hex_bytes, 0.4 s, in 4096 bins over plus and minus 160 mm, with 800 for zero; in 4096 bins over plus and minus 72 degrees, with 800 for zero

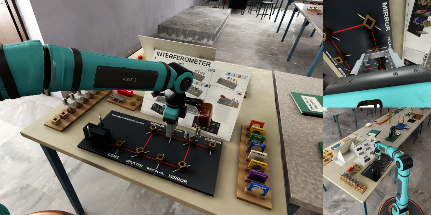R 60 519 545, 0 100 0, 36 0 93, 61. Base. Camera 580, 2 61 79, 100 -3 0

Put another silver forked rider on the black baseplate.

7FD80380C800800800450800800800
